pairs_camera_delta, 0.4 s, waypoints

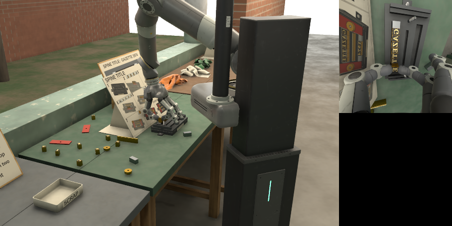R -42 31 1674, 19 94 28, 90 -5 -44, 12, tips 0 -20 157, 30 95 176, 0 15 160, -30 94 176. Base. Camera 1462, 0 -94 -35

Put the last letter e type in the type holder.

position x=-2 y=+9 z=+2 rotation rx=+0.0 ry=+0.0 rz=+0.0 grip=-12 thumb thumb_x=+0 thumb_y=+6 thumb_z=-3 index index_x=+0 index_y=+0 index_z=+0 middle middle_x=+0 middle_y=-10 middle_z=-4 ring ring_x=+0 ring_y=+0 ring_z=+0 | base forward=+0 left=+0 turn_left=+0.0
